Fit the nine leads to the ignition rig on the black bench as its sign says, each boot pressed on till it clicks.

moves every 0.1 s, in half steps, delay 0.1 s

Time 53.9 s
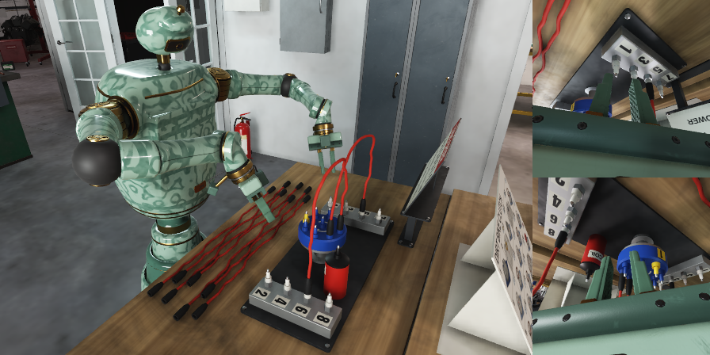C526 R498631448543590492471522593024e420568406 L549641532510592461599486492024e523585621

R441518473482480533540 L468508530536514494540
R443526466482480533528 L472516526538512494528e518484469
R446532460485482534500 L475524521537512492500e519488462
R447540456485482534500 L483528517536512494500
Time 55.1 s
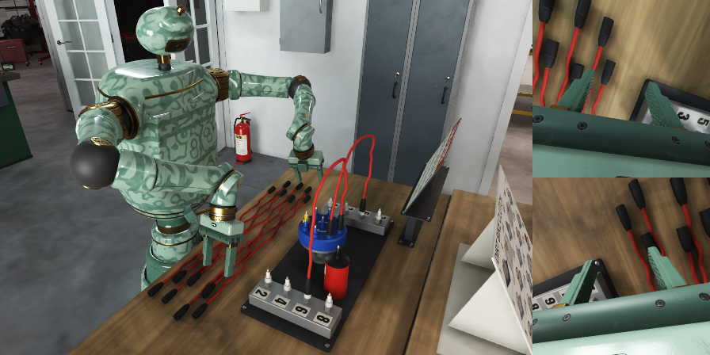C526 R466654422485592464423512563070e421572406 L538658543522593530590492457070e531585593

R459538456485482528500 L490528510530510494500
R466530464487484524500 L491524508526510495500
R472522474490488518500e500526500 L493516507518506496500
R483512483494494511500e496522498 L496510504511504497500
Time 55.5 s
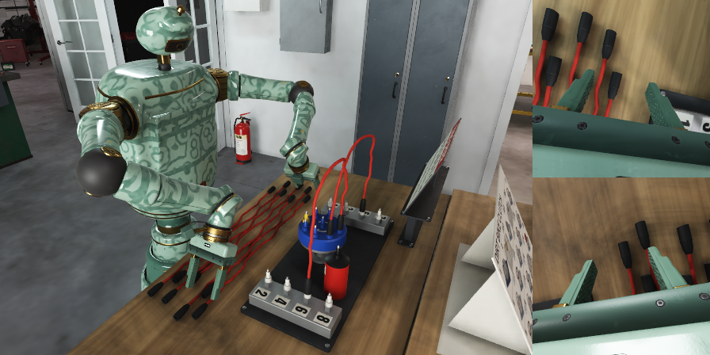C526 R459662413473584453415502552070e422577406 L536663545529584546586498450070e532587583

L497504503
R499500499
hold
hold
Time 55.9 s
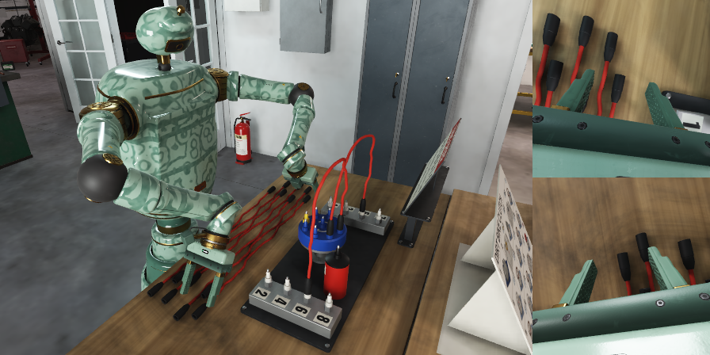C526 R457663411471582451414500551070e422578406 L535664545530582549586499449070e532587582

R500518500500500500460 L503518497501502501460
R500536500500498500460 L507534496501504501460
R500542500500498500475 L506540497500504500478
R500538500 L504536499
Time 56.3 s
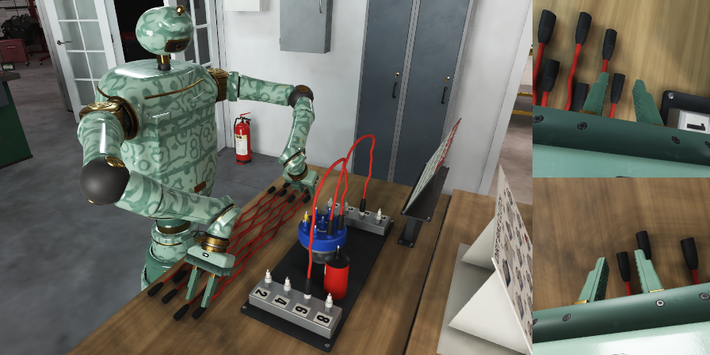C526 R457668411471582451413500550027e423582407 L536669545530582549585500447027e531591581

R499532501 L500530500
R499524501 L500524500
R500516500 L497516500
R500510500 L500510500
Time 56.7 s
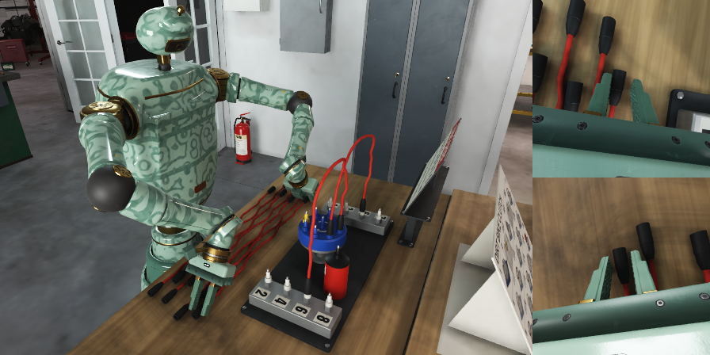C526 R457674411471582450413500550027e424586408 L537675545530582548585500447027e530595581

R499506501
hold
R499506501501500501473 L500504500500500500473
hold
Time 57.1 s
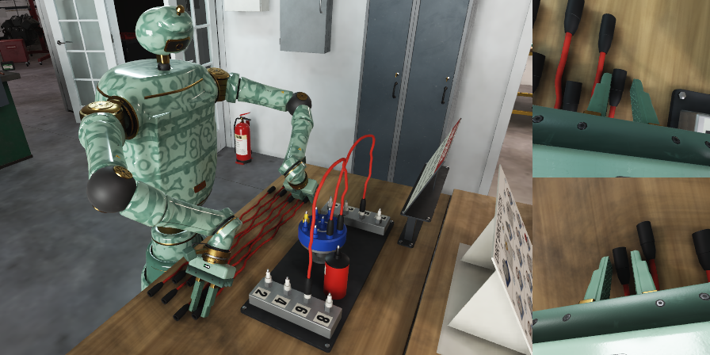C526 R457674411472582450413500550027e424586408 L537675545531582549585500447027e530595580

R499506501 L501504499
hold
hold
hold
R501482507 L500482494
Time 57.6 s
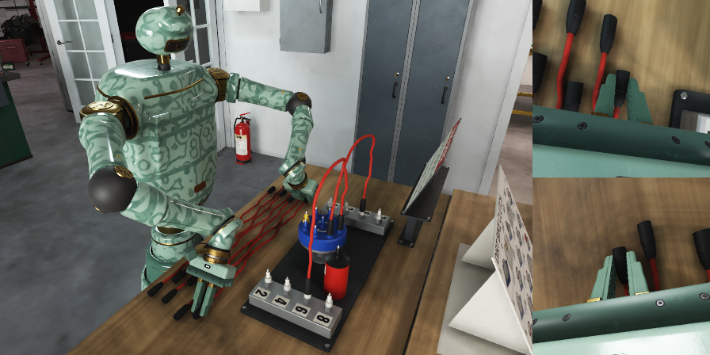C526 R458674411471582450413500550016e424586408 L536675545530582549585500447016e530595580

R505458514504502499500 L496456490496500501500
R516432523507504490500 L496432487489498503500
R522424532513508485500 L495428489480494505500
R527436535519510479500 L500442494473490506500
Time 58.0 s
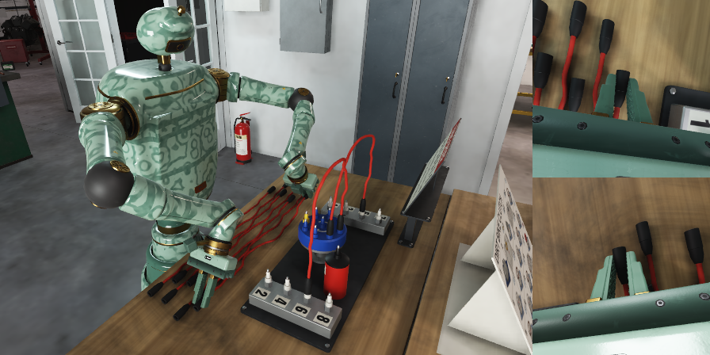C526 R460664414474585454414502551016e422578406 L536665543529585544585498448016e532587584

R532454536520512475500 L507464499467488509500
R532464536523514472500 L510474499466488510500
R533466535525514471500 L510474499464490509500
R532466533525512471500 L510472499464490509500
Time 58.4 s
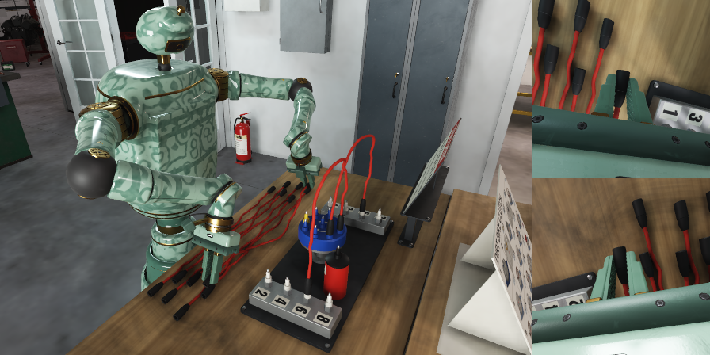C526 R466655422487594469420508560016e415575404 L537658542521594526590492456016e531585599

R533466535522512471500 L510472499464488509500
R533466535522514471500 L511472497464488509500
R533464535525514471500 L513472499463488508500
R533464535525512471500 L513472499462490509500
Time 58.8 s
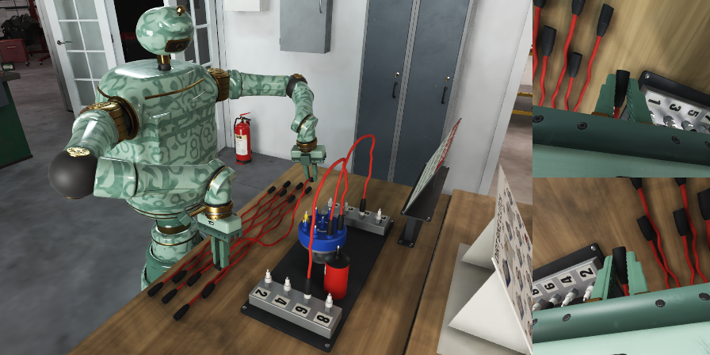C526 R473648429505599485428513568016e408574403 L540652542514599502593488466016e527585613

R533462535525512471500 L510470499463490510500
R533462535525512471500 L510470499464488509500
R533462532525514471500 L513468499464488509500
R532462533522514471500 L514468498464490509500
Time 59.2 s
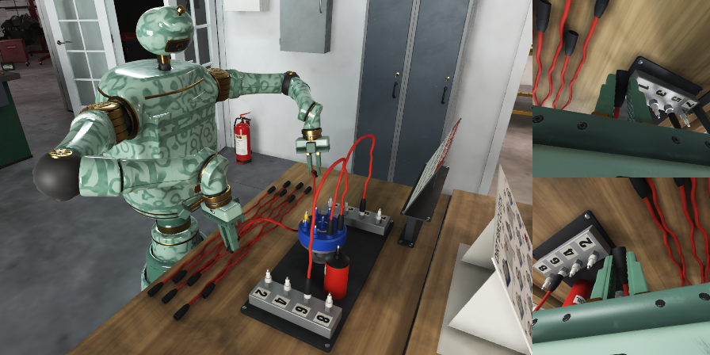C526 R480640436524597502438514577016e403575402 L542646541508597478597487478016e521584625

R534462533522512471500 L516468496464490509500
R543462534523512469500 L524472485462488509500
R552466528525512471500 L538476473462488509500
R562472524523512472500 L558486453466488508500
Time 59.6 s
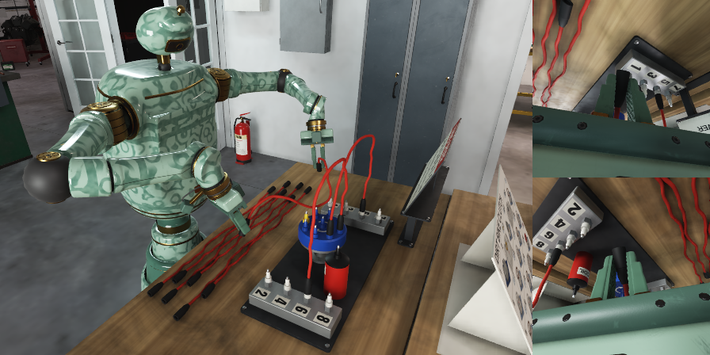C526 R488632443544589514448513585016e400576402 L546640539505589454599489489016e517585631

R572478520520512475500 L574496438470490506500
R572488515516510479500 L583506427474492505500
R569494509513506482500 L584512423480494505500
R566498506510506485500e539510507 L583512422483494502500
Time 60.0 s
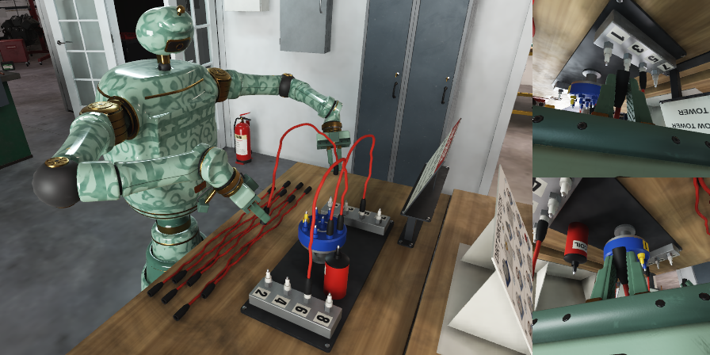C526 R502628447559578521456508590016e406580402 L562640526504578437600492497016e523591619

R566500506510506488500 L581514420483492502500
R569500506509506486500 L581516420483492502500
R571502508510506485500 L577516419483494502500
R573508513512508483500 L556518417482494504500e511528396
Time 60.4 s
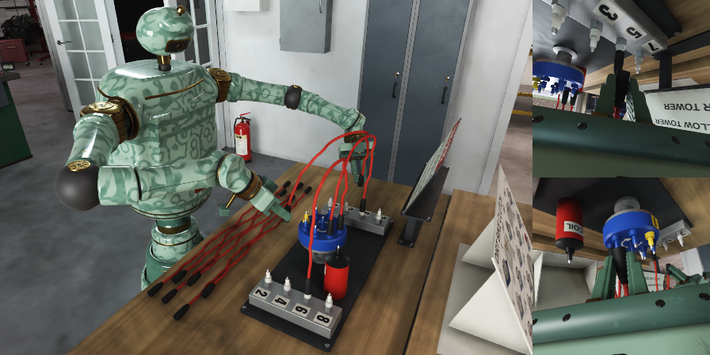C526 R516628448567570525461505592016e415583404 L579643510505569428600495502016e528598599

R573512519513508482500 L533520416480492505500e501528405
R559516519512508483500 L516518433482492504500e495526431
R543514514510506488500 L506514451486494502500
R522508509 L499506473
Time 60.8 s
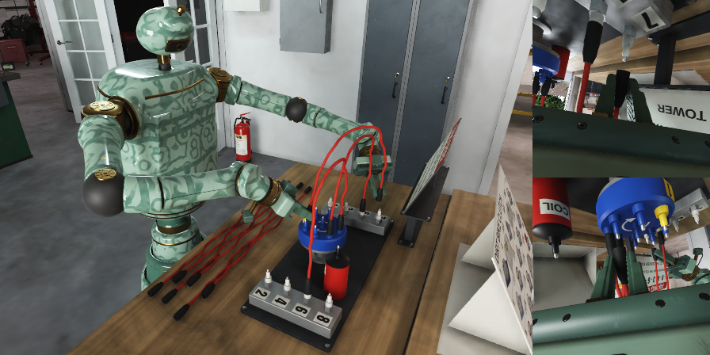C526 R530630451576559527466501594016e423589408 L586647495506559420600499507016e528603584

L497502489497500500500
hold
hold
hold
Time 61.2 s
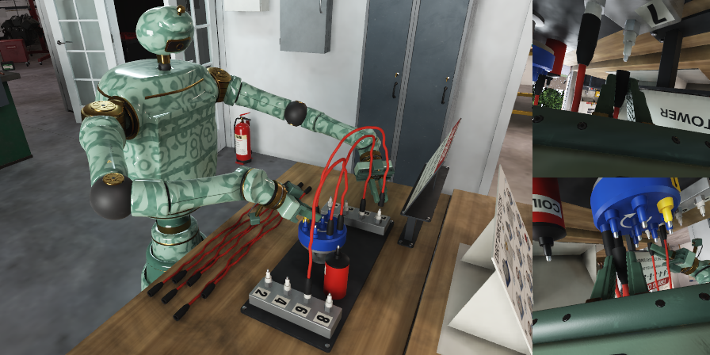C526 R532631452577558527467500594016e424590409 L586648493507558418600500508016e527604582

hold
L497496500
R500500500
hold
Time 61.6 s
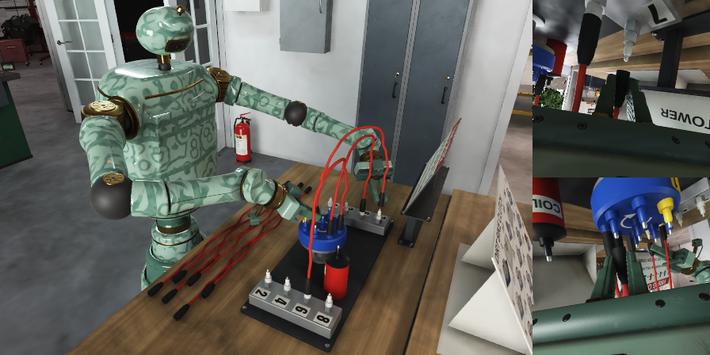C526 R532631452577558527467500594016e424590409 L586648493507558419600500508016e527604583

hold
hold
hold
hold
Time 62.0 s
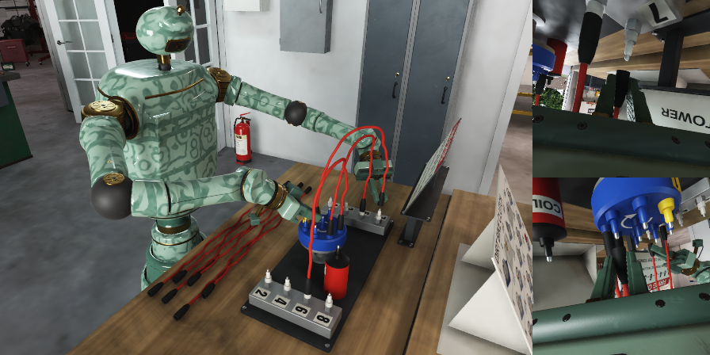C526 R532631452577558527467500594016e424590409 L586648493507558419600500508016e527604583

hold
R499504499 L499506501
R497512500 L500512503
R499518501 L501518501
R499518501 L500520500
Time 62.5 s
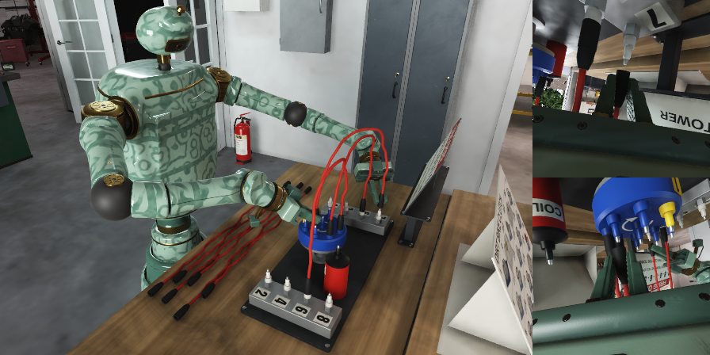C526 R532633452577558527467500594016e424591409 L586650493506558419600500508016e527605582

R499520501 L499522501
R499522501 L499524501
R499524501 L500524500
R499526501499500501500 L499526499503498500500
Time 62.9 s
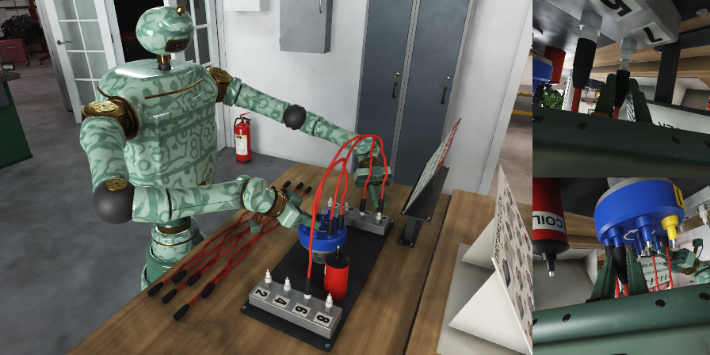C526 R532637452577558527467500594016e424594409 L586654493506557418600500508016e526607579

R500530500498500504500 L499530499506498500500
R500536500498500507500 L499536499507500502500
R500538500498500507500 L499538499
R500544500498500510500 L499544499507502502500
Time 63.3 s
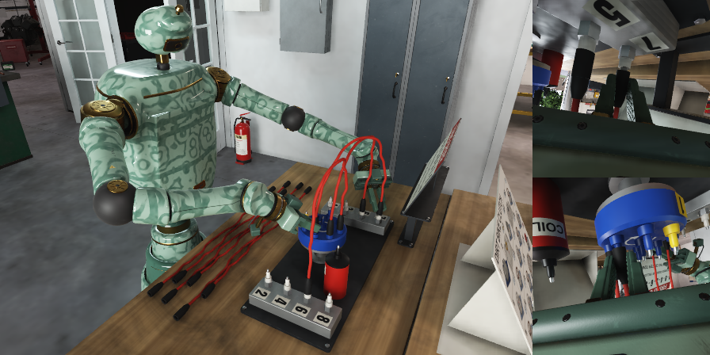C526 R532639452578557527467501594016e424596410 L586656493508558419600499509016e525608577

R500546500 L500544497
hold
R499524499498500507500 L499524499506502503500
R499508499501500504500 L499508499501500501500
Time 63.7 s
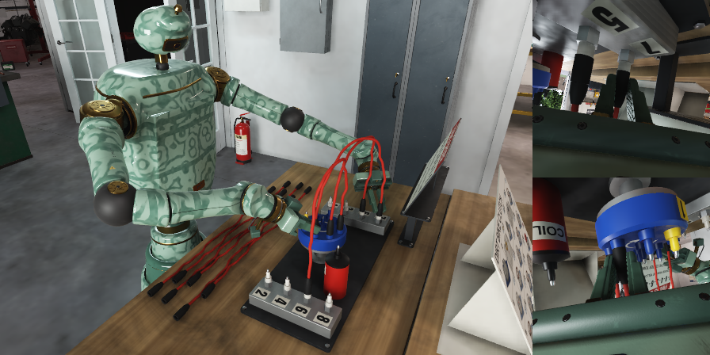C526 R532640452578557527467501594016e424596410 L586657493507558419600499508016e525608576

R499500499 L499500499
R499494499501500501500 L500492500500500500500
R499492499500500500500
hold
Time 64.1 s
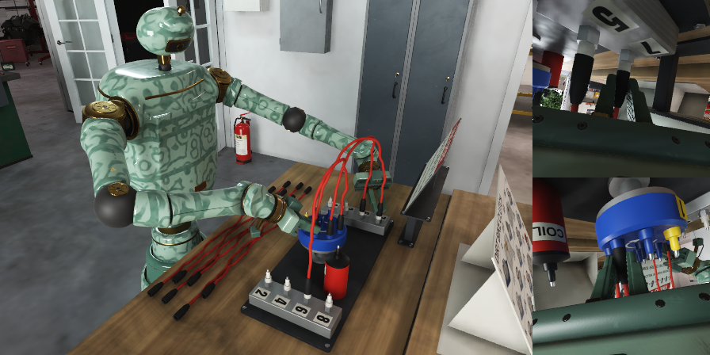C526 R532640452577557527467500594016e424596410 L586657493507558419600500508016e525609579

hold
R499492499499500499510 L499492499497500500510
R497492500499500499508 L499492499497500500508
hold
hold
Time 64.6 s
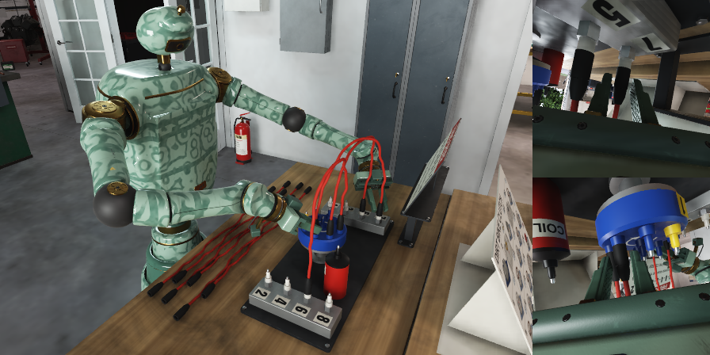C526 R532639452578557527467501594024e423596410 L586656493507557418600500508024e525608579

R490494495 L498494513
R471480489 L496480534e509490547
R448466486498498504500 L490466556504502499500
R434464486496496507500 L476460570510504499500
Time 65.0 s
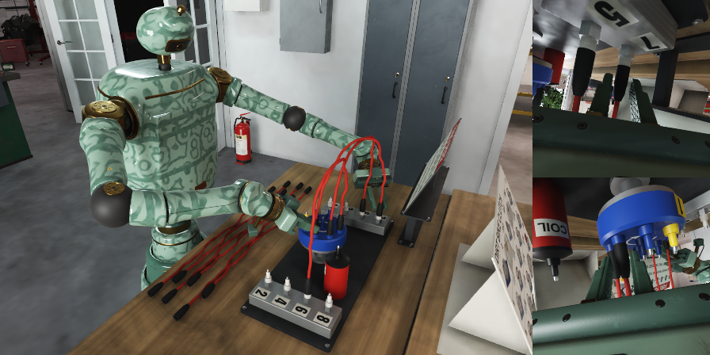C526 R528637450577557527467501594024e418593407 L586654497507557418600500508024e526606588

R434470491488494514500 L456462572518506496500
R438484498481490524500 L436472569527510494500
R445490506478486529500 L423478564534512492500
R446494507477486531500 L421480562537512492500
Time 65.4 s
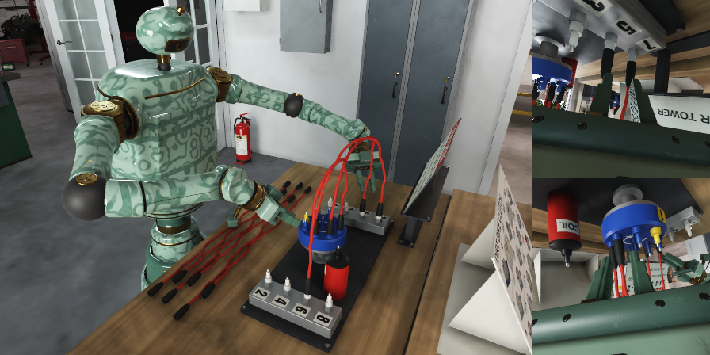C526 R515632449569569525461506592024e413584404 L576647511506568427600495503024e526597607

R446494507475486532500 L421480562538514491500
R446494507475486532500e517450503 L421480562540514493500e493446545
R445496506475486532500 L425480563540512493500
R445498503475488532500 L429484562538512491500
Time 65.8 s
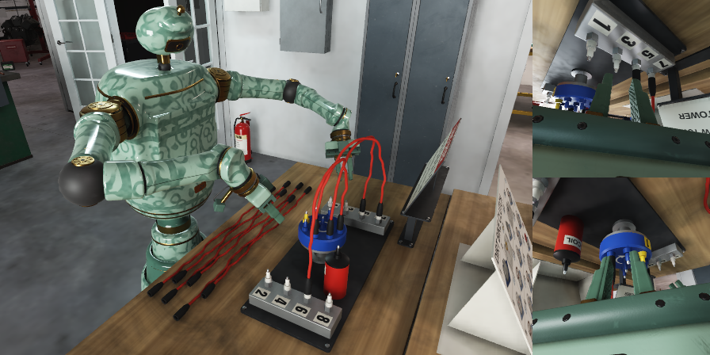C526 R504631450550585517451512586024e415575404 L560642524505585448599489493024e524587618

R446504499475488532540 L435492559538514491540
R446510493475486532540 L443498557540512493540
R447520487477486531525 L453508553540512493528
R447528482477486531500 L461516548540512493500
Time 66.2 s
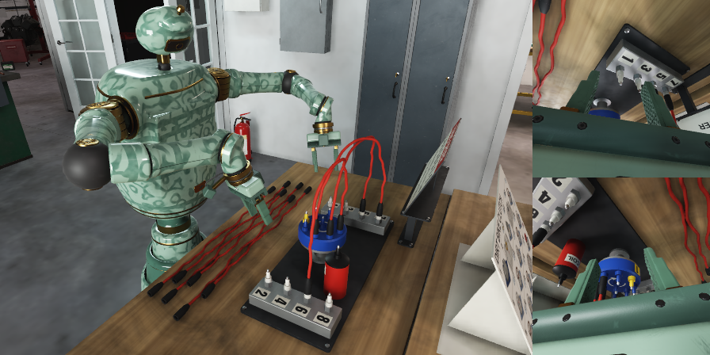C526 R493632449530595505441515579064e418569406 L547641536508595471597487482070e523582621

R447536479475486532500 L471524544538512491500
R447542473475488532500 L482530542538512491500
R447548470475488532500 L488536539538512491500
R447550467475488532500 L489540538540512493500
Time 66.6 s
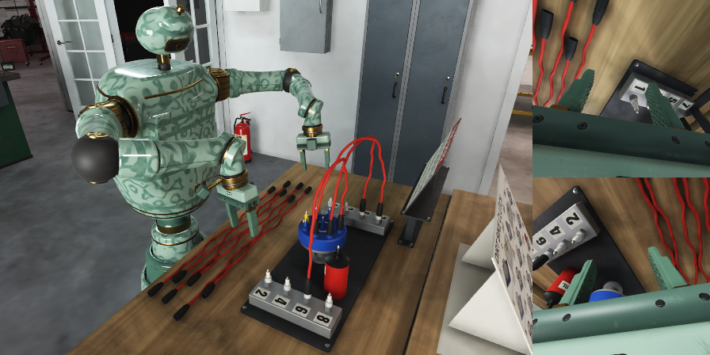C526 R483640444509599490431514571070e423568407 L542646545512599496594487470070e525582617

R446550466477488531500 L489540538538512491500
R447550465477486531500 L492540538538512491500
R449550466475486529500 L491538537538510491500
R450548468475486529500 L491538537538510491500
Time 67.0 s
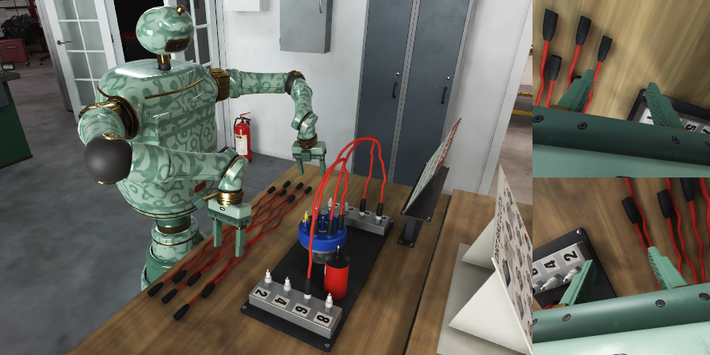C526 R472651437489596473422509561070e428570409 L540655553519596522591491459070e528583609

R453544468477488528500 L492536535536510491500
R456540471478490526500 L492532532533510491500
R462534475482490522500 L495526527527510494500
R472526482485492517500 L497518520520506495500
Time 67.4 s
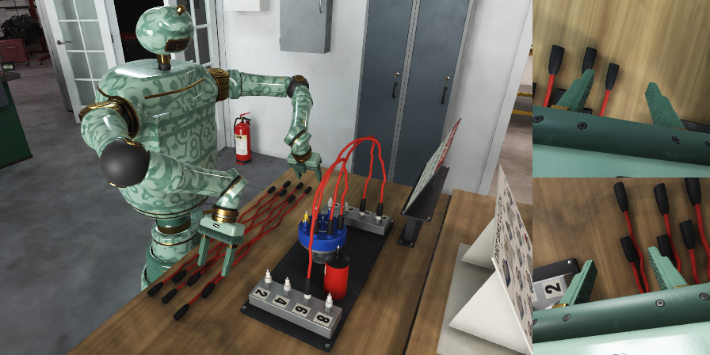C526 R463660431475586456416503554070e433574412 L538662560527586543587497451070e530586602

R482514490491496511500 L495510513513504496500
R492506497 L497504506
hold
hold
